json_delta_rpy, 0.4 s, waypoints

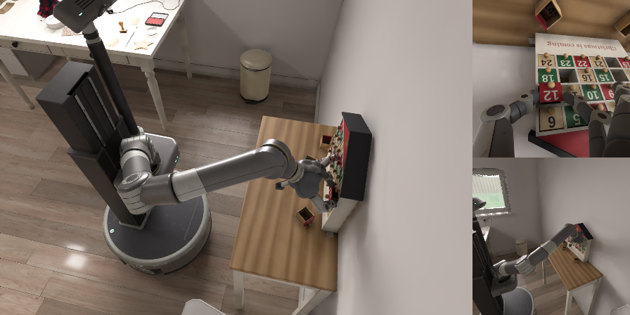R 799 -102 218, 70 19 -69, -15 98 13, 42, tips 0 -34 176, 30 114 165, 0 31 178, -30 114 165. Base. Camera 627 -616 1050, -14 56 -81, 97 24 -1

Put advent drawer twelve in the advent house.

{"arm": {"position": {"x": -0.3, "y": 0.2, "z": 0.0}, "grip": 0.33, "thumb": {"thumb_x": 0.0, "thumb_y": -3.7, "thumb_z": 0.1}, "index": {"index_x": 0.0, "index_y": -1.1, "index_z": 1.1}, "middle": {"middle_x": 0.0, "middle_y": 3.4, "middle_z": -0.2}, "ring": {"ring_x": 0.0, "ring_y": -0.7, "ring_z": 0.7}}, "base": {"forward": -0.1, "left": 0.0, "turn_left": 0.0}}
